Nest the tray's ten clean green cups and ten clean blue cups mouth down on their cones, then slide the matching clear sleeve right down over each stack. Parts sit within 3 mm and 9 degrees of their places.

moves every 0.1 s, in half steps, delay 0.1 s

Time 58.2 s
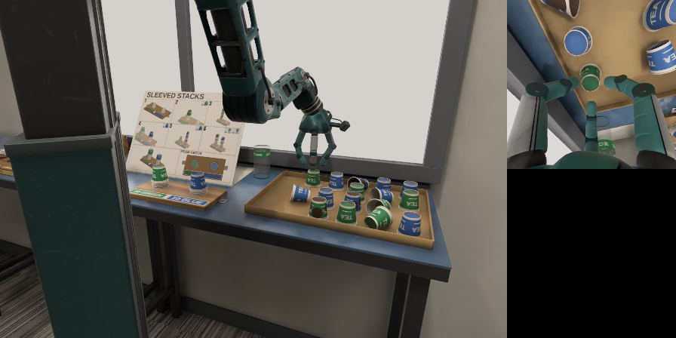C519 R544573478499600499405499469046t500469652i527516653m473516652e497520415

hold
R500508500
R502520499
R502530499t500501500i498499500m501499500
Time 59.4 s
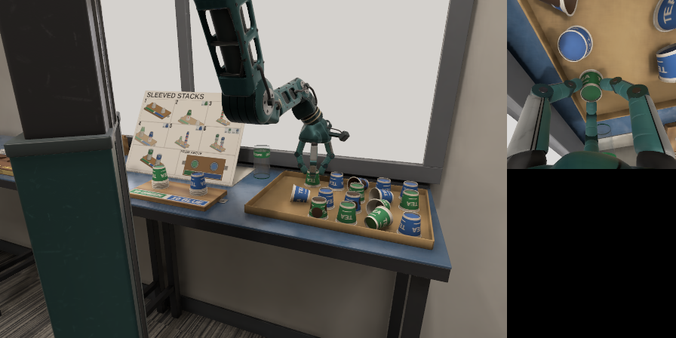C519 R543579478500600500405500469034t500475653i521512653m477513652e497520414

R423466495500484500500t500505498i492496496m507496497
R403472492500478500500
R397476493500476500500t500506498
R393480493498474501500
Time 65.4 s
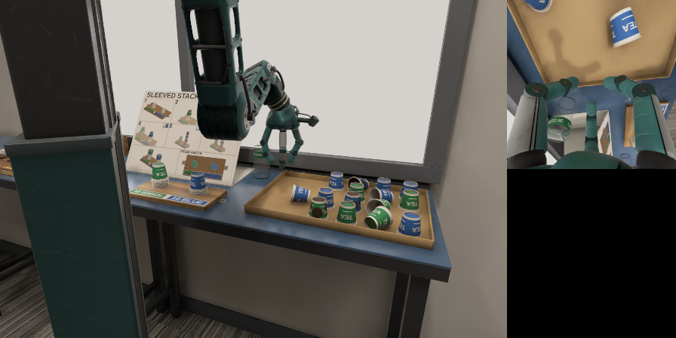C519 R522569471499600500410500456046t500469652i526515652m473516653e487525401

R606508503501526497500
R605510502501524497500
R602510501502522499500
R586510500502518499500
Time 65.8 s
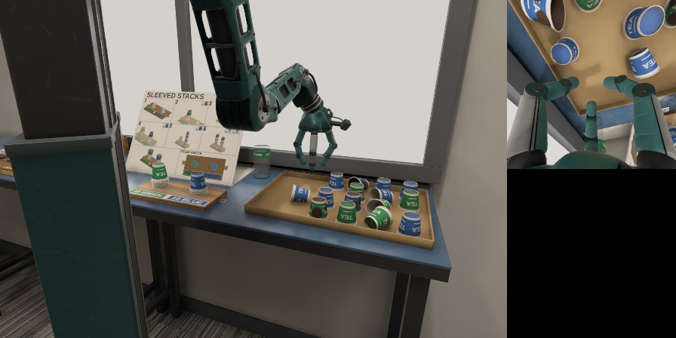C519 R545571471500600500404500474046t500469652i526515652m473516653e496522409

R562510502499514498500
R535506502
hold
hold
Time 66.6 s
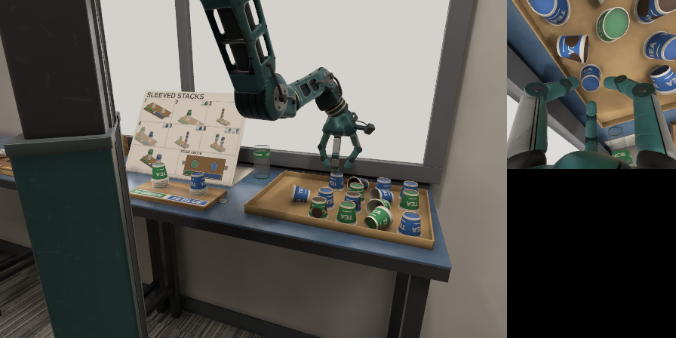C519 R560574471500600500401500484046t500469652i526515652m473516653e504518415

R500524500t500504499i494497499m507496498
R500514500t500504500i497498500m504498500
R499508498t500504500i496498500m503498500
Rt500503501i497498501m503498501
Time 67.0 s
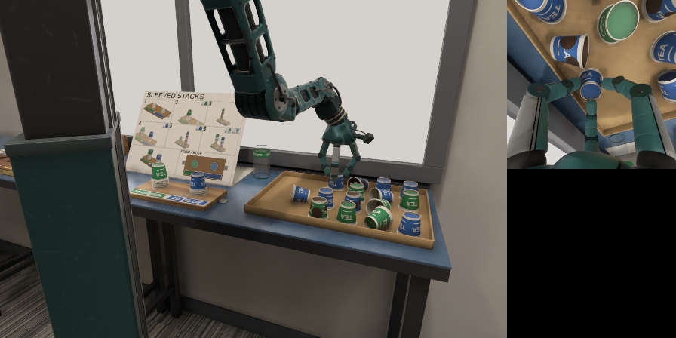C519 R560579471500600500401500484036t500473652i523513652m478513652e504518415

R496502500t500504500i496498500
R478494498500498500500t500502499i498499499m503498499
R456486494500492500500t500505498i494496497m506496497
R432480490500486500500
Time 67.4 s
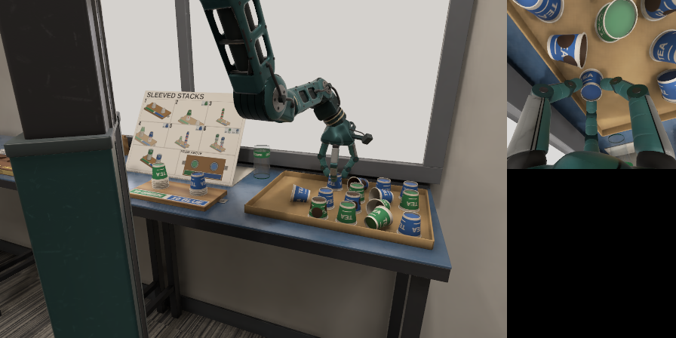C519 R558579471500600500401500483033t500475653i521512653m479512653e502519414

R410478488500482500500t500506498i493496497m507496497
R399478488500480500500
R398480486500480500500
R398480486499478503500
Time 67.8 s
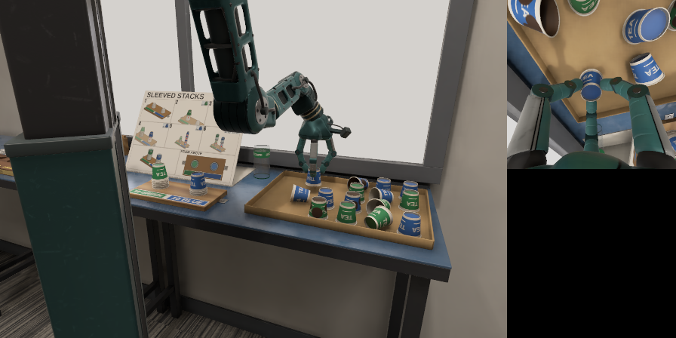C519 R540574469501600500404501471031t500476652i521512652m480512652e492524405

R398480486499478503500
R398478486499476503500
R399478488499476503500
R397478488499474503500
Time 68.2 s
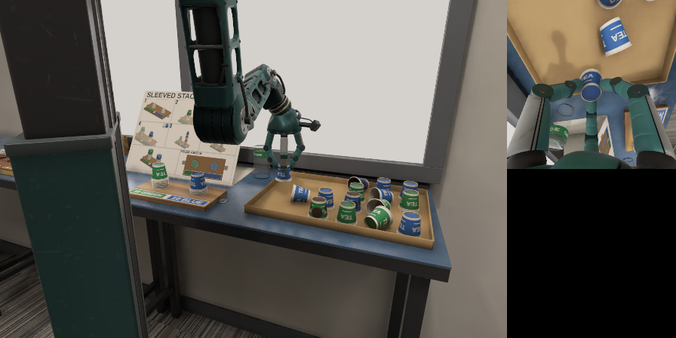C519 R518570465501600500410501455030t500476652i520512652m480511652e484527395

R396480487500474500500
R398480486500474500500
R399480488499472503500
R397478488499470503500
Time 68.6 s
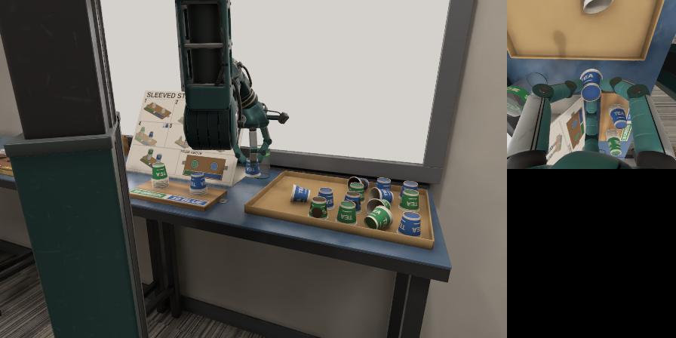C519 R495565462501600501421502439030t500476652i520512652m480511652e481527388

R397478488499470503500
R399480488499472503500
R403484487499472503500
R423496491498478501500
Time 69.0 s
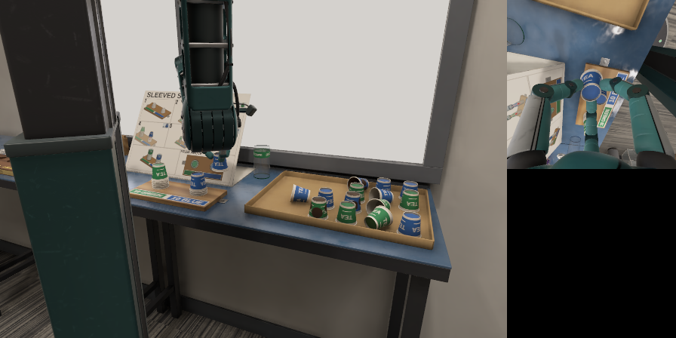C519 R473560459501600501436501423030t500476652i520512652m480511652e480527387

R445508495498484501500
R470508500
hold
hold
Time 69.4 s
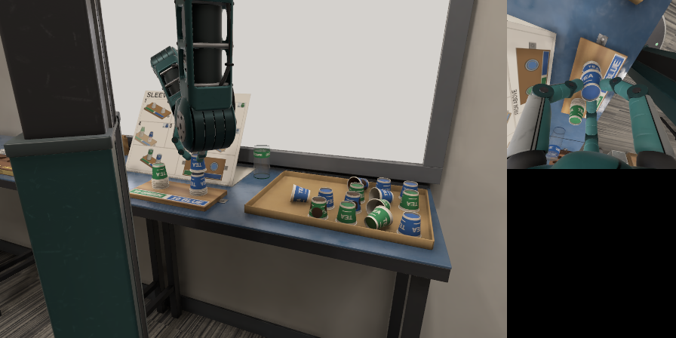C519 R461561458501600500446501416030t500477652i520512652m480511652e479527388

hold
R499520498
R496538497
R499544498
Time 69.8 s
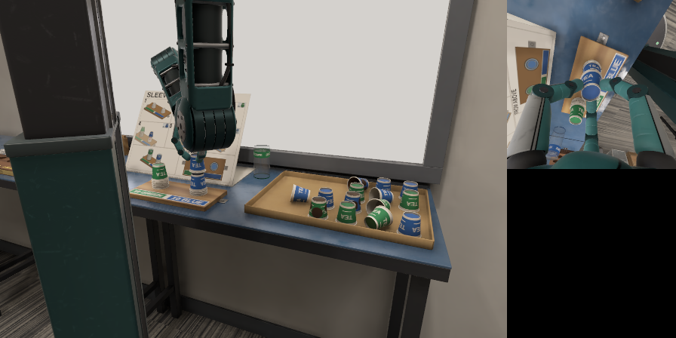C519 R461562458500600500446500416030t500477652i520512652m480511652e479527388

R500542500
R502534499
R500522500t500503499i495497498m505497498
R500514500t500501500i498499500m502499500
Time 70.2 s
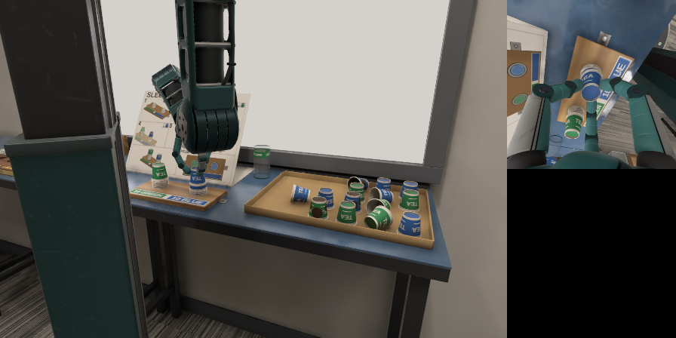C519 R461571457500600500446500416030t500476652i520512652m480511652e480528385

R500508500t500500499i501500500m499500500
Rt500499500
Rt500499499i501501499m499501499
Rt500498500i502501500m498501500
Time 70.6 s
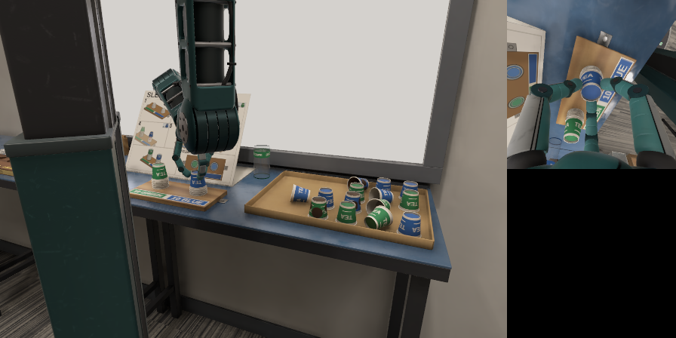C519 R461573457500600500446500416033t500475652i522512652m479512652e480528385

Rt500495500i505503500m495503500
Rt500495500m495503500
hold
R500486500t500499500m498501500
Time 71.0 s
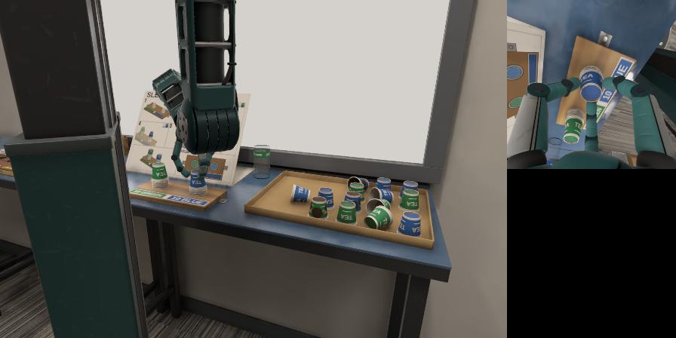C519 R461573457500600500446500416042t500470652i525515652m475514652e480528385

R500464500
R515454494500504500500
R543460482500514500500
R570476470500524500500
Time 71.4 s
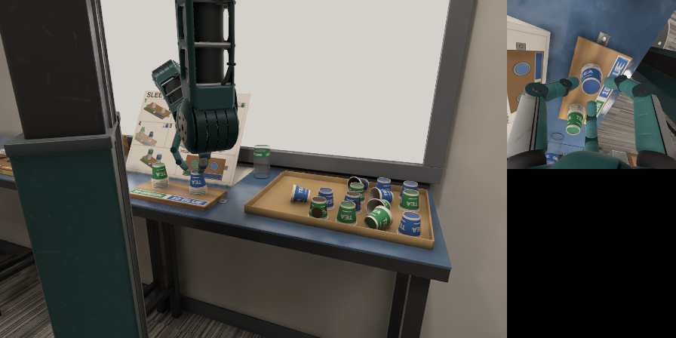C519 R462567457500600500445500417045t500469652i527515652m473515652e480528385

R588492461500532500500
R595502457500536500500
R594508460499536498500
R592510461499536498500
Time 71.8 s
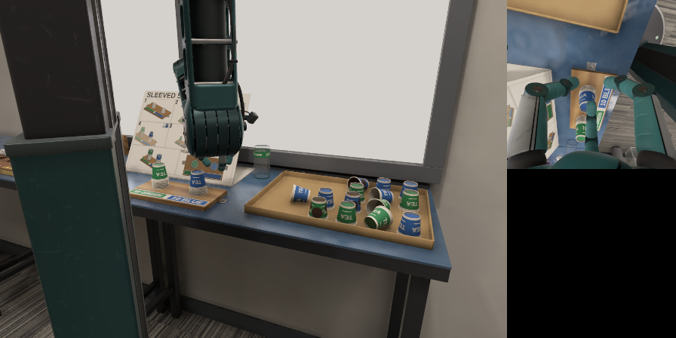C519 R479564449499600501428500431045t500469652i527515652m473515652e483527376

R591510462499536498500
R589510463501536497500
R587510464501536497500
R587510464499538498500
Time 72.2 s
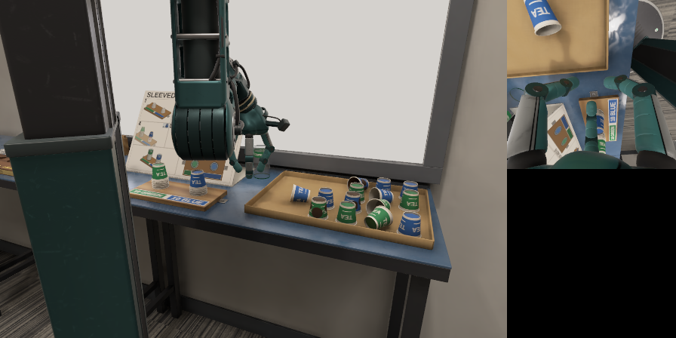C519 R499566441499600500412500453045t500469652i527515652m473515652e480526369

R589510463499538498500
R590510464499536498500
R591510463499536498500
R593510463498536496500
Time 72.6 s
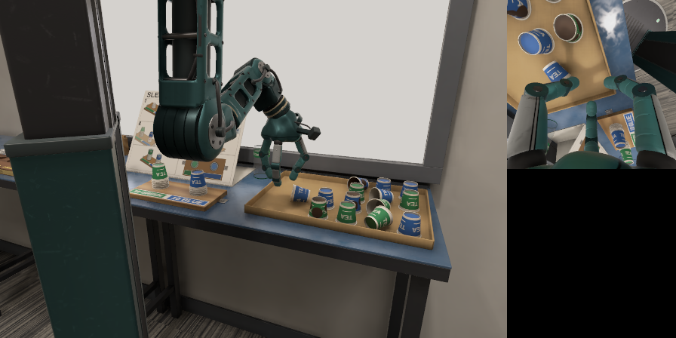C519 R518568433499600501402499479045t500469652i527515652m473515652e475526370

R596512459498536496500
R599512460499536498500
R597512461499534498500
R586512466499528498500
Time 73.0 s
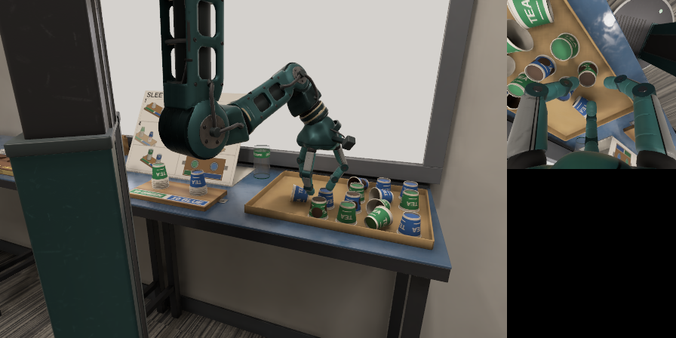C519 R538570424499600501400499506045t500469652i527515652m473515652e477527379

R565512473499522498500
R541508483498514496500
hold
R504500500499500498500
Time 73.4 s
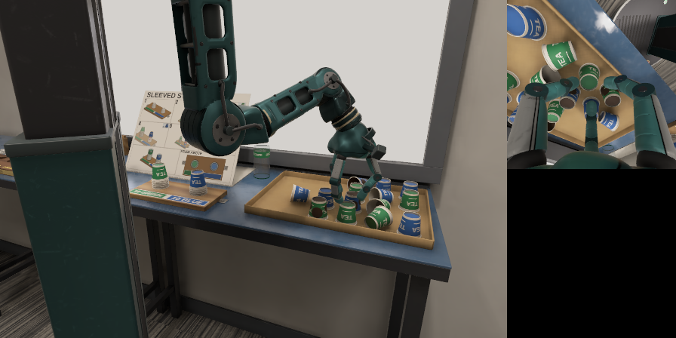C519 R553573418499600501403499523045t500469652i527515652m473515652e483528384

hold
hold
R499516503
R498528501t500502500i499499500m501499500
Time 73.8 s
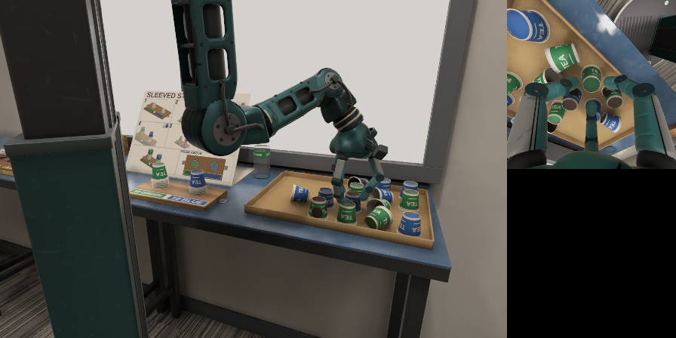C519 R553573418500600500403500523045t500469652i527515652m473515652e483528385

R497530499i497498499m503498499
R500526500t500501500i499499500m501499500
R500516500t500504501i497498501m503498501
R500506500
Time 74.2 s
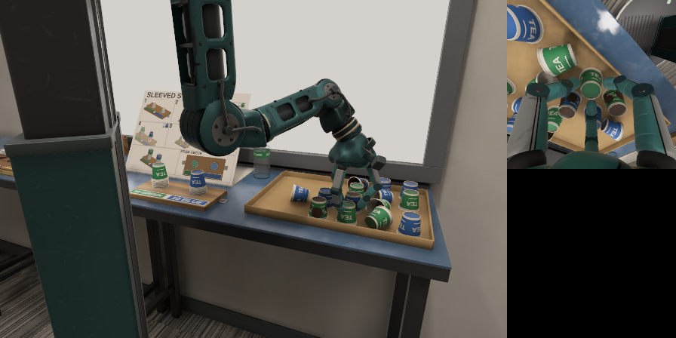C519 R553579418500600500403500523041t500471652i525514652m475514652e482528384

R500504500t500504500i496498500m503498500
R500498500t500505500i495497500m505497500
R500476500t500502499i497498499m503498499
R496450502t500505498i494496497m506496497
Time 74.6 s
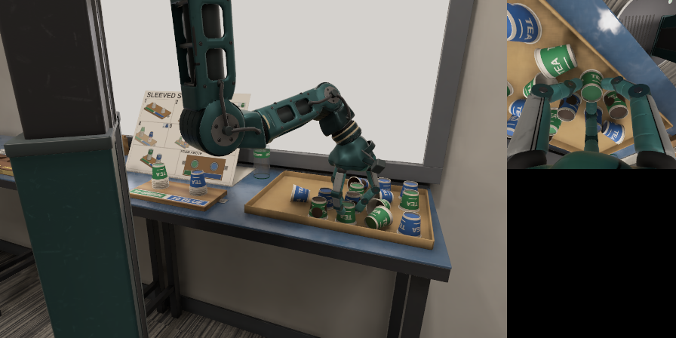C519 R553580418500600500403500523034t500475653i522513653m478513653e482528384

R480430508500494500500t500506497i493496496m507496496
R459424517500486500500
R433446528500476500500m506497498
R413474536499470503500i494497498
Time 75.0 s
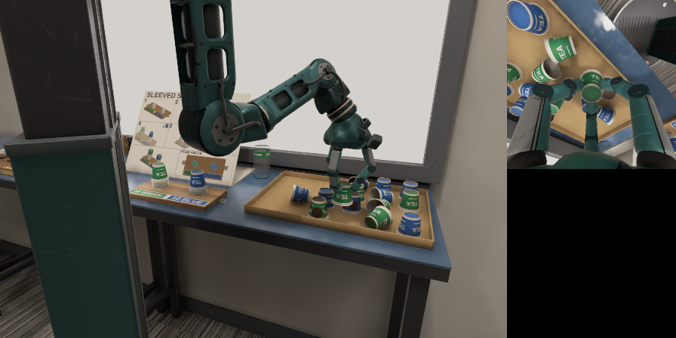C519 R549566420501600500402501518032t500476652i521512652m479512652e481528383

R402488542499466503500
R402492542501464502500t500504499
R404494541501462502500
R408496539501462502500
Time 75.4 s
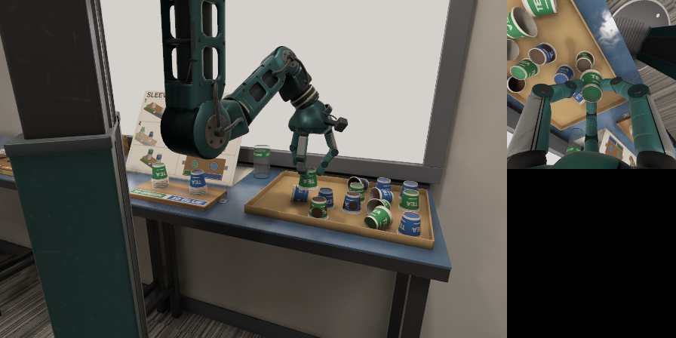C519 R529562428501600500400501494031t500477652i521512652m479512652e476527376

R409496538499462503500
R410496540501462502500
R412496539501464502500
R414496538500464504500
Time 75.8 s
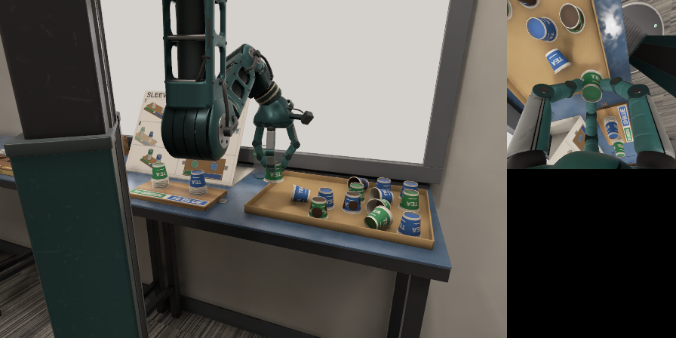C519 R509560437501600500406501466031t500476652i521512652m479512652e478527371

R412494539500462504500
R409494538501462502500
R408494539501462502500
R406496540499462503500
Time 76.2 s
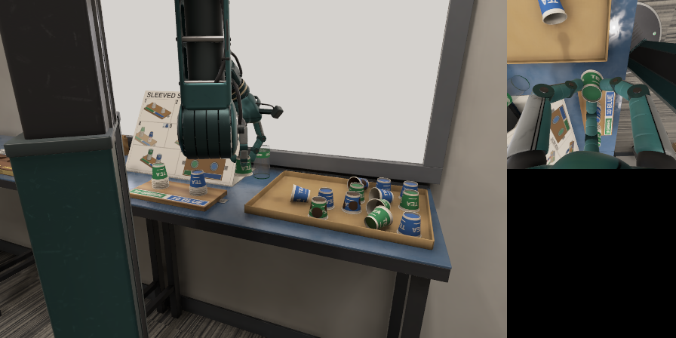C519 R490559445501600500419501442031t500477652i520512652m480512652e482527374

R403494544499462503500
R402494545501464502500
R399494544501466502500
R399494544501466502500
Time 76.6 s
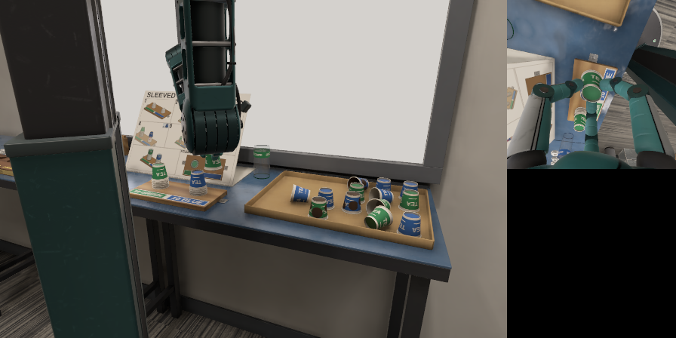C519 R470558454501600500438501422030t500477652i520512652m480512652e481528384

R399492544499468503500
R402492542499470503500
R402494542501470502500
R408498539501472502500
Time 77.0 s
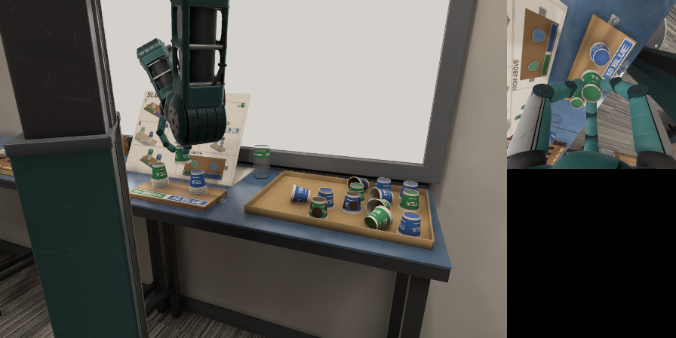C519 R448556463500600500458500409030t500477652i520512652m480512652e473526397

R426506532501480502500
R450514521501488502500
R476512510501494502500
R493504504
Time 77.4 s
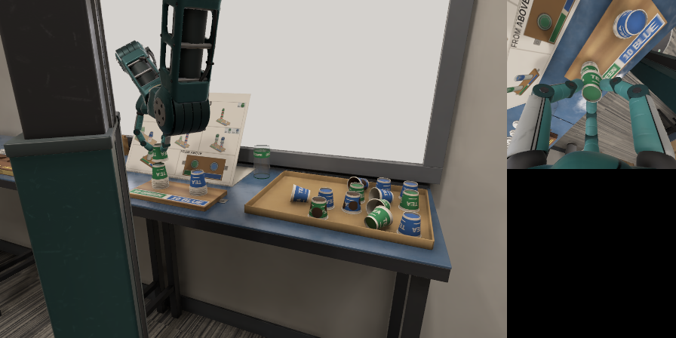C519 R432557470500600500473500404030t500477652i520512652m480512652e465523404

hold
hold
R502518499503500501500t500505498i496497498m504496498
R502538499505500502500
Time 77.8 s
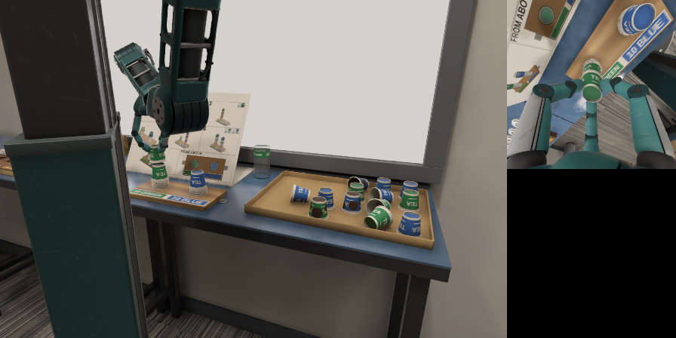C519 R431558471500600500474500403030t500477652i520512652m480512652e465523405

R501546497
R500542500
R500534500
R500522500t500503499i497497499m503497499
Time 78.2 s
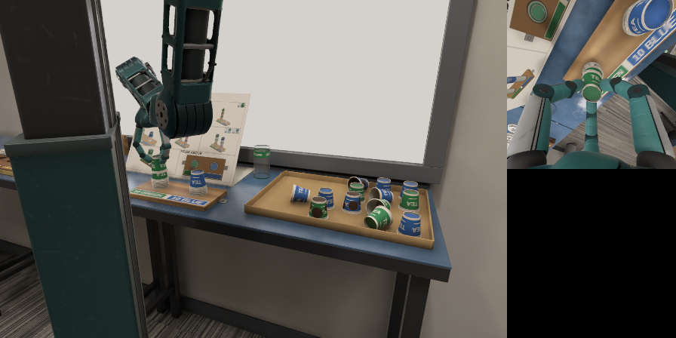C519 R431567470499600502474502403030t500477652i520512652m480512652e467524402

R500514500t500501500i499499500m501499500
Rt500499500i499500500m500500499
Rt500499500i501500500m499500500
R500502500t500498500i501501500m499501500
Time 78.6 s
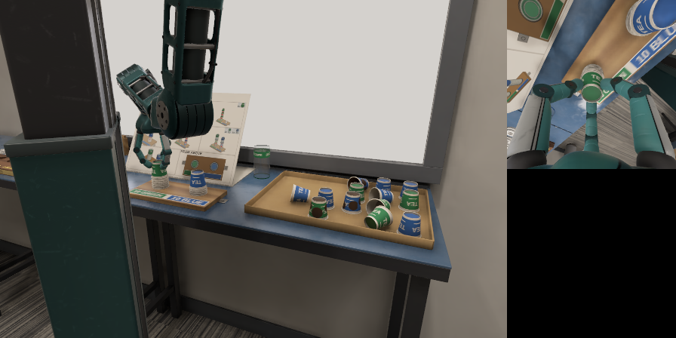C519 R431570471499600503474502403032t500476652i521512652m479512652e467525401

Rt500498500i502501500m498501500
Rt500495500i504502500m496502500
Rt500495500i504503500m496502500
hold
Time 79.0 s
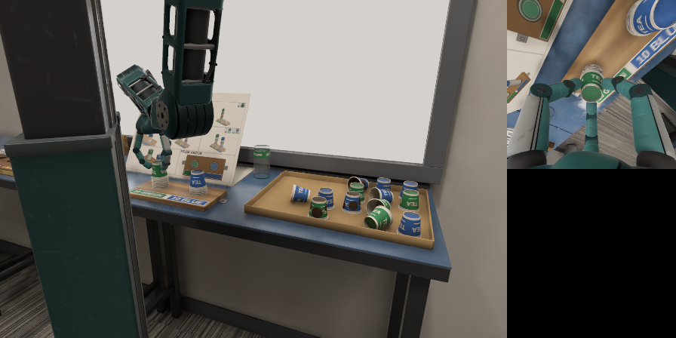C519 R431570471499600503474502403038t500473652i524514652m476514652e467525401

hold
R500486500
R500464500
R519454497500502500500
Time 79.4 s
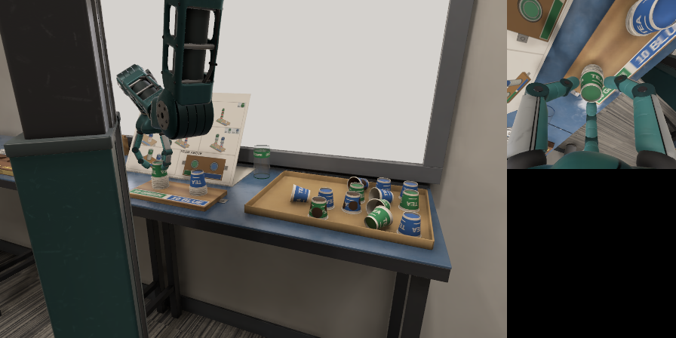C519 R431569471499600503474502403045t500469652i527516652m474515652e467525401

R547458491500506500500
R577474487500510500500
R595492484499514498500
R602504483497516499500
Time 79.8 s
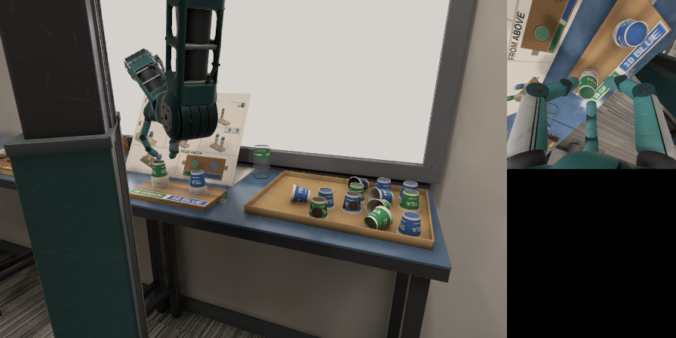C519 R440561469499600503470503405045t500469652i527516652m473515652e471525399

R603508485498518501500
R604510484499518498500
R603510482499518498500
R602510483499520498500
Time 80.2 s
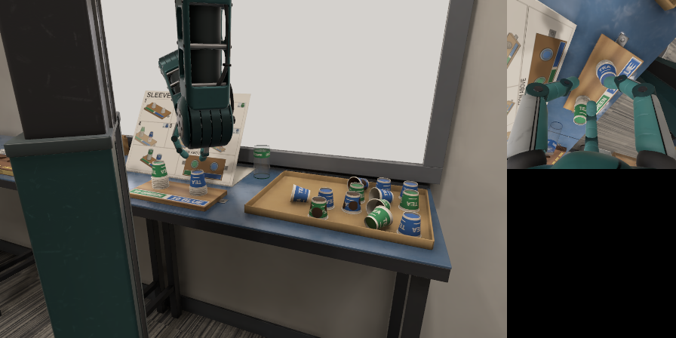C519 R463562465499600502458501409045t500469652i527516652m473515652e478527391

R602510483499520498500
R604510484501520497500
R604510484501522497500
R603510482499522498500
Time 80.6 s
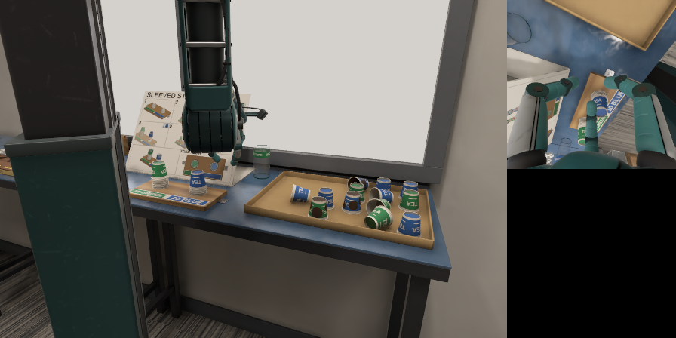C519 R485564462499600502445501417045t500469652i527516652m473515652e481528384

R604510484499522498500
R603510485499520498500
R603510485499520498500
R603508485499520498500
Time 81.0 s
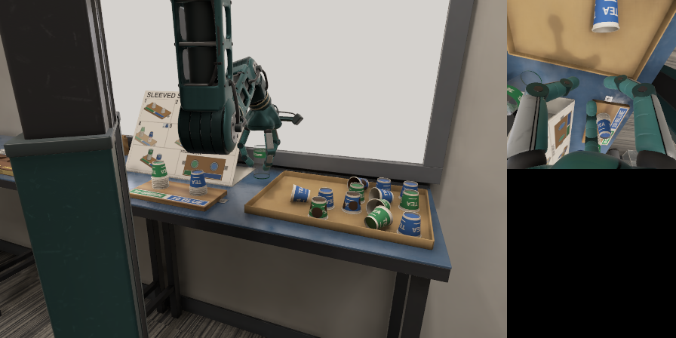C519 R505566458499600501433500425045t500469652i527516652m473515652e481528383

R604508484499520498500
R604510484499518498500
R604510484501518497500
R604508484499516498500
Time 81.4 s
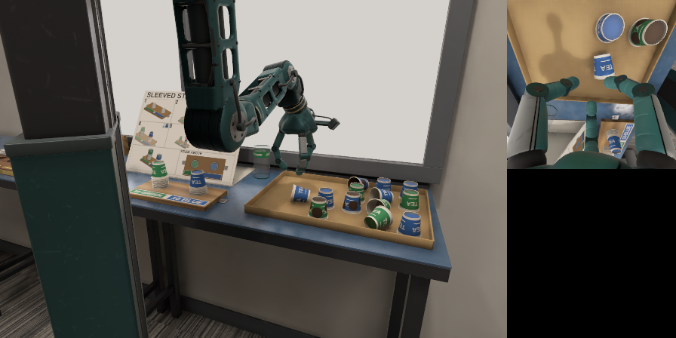C519 R530568454499600501422500437045t500469652i527516652m473515652e484527388

R604508484499516498500
R603510485499514498500
R601510486499514498500
R584510488499512498500
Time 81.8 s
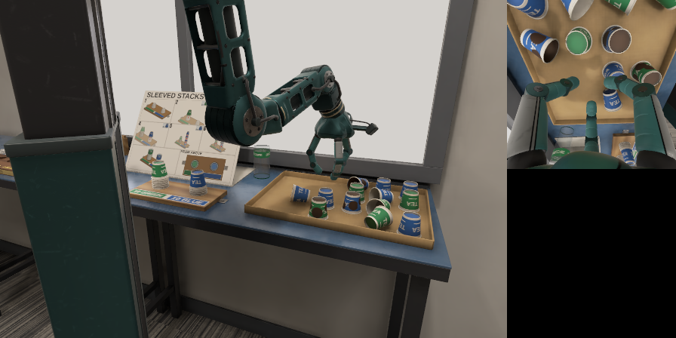C519 R553571451499600500415499447045t500469652i527516652m473515652e493526395

R562510490499508498500
R536508495
R512502498501502497500
R502500499
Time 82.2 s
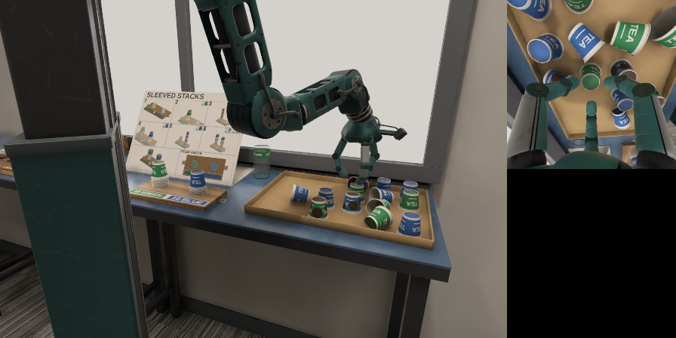C519 R567573449499600500412499453045t500469652i527516652m473515652e501524399

hold
hold
R498510501
R498524501
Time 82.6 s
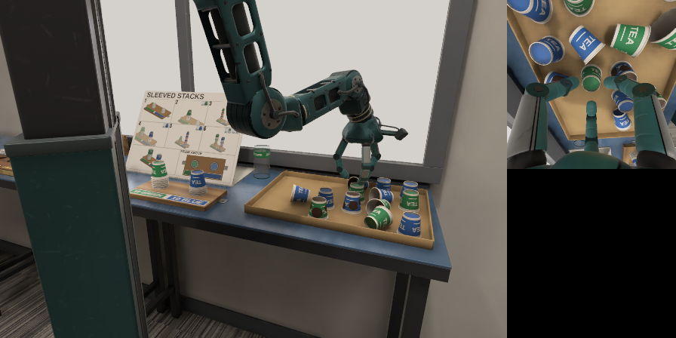C519 R568573448500600500412500453045t500469652i527516652m473515652e501524399

R500530500t500502499i498499499m502499499
R499528498t500506498i494496498m506496498
R499520498t500504500i496498500m504498500
R500510500t500503501i496498501
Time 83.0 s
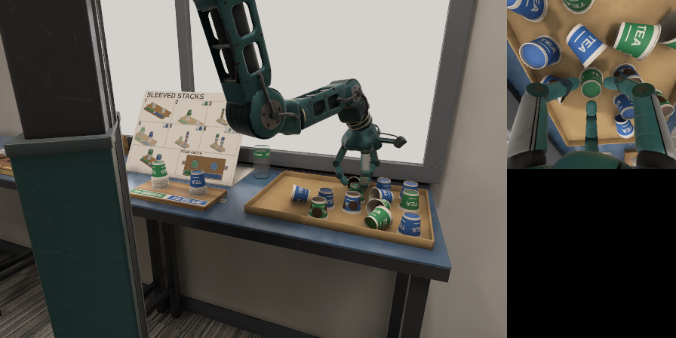C519 R567578448500600500412500453041t500471652i525514651m475514651e500524399

R500504500t500502501m502499501
Rt500504501i497498501m503498501
R496486502t500505500i496498500
R489464501500498500500t500502499i497498499m502499499
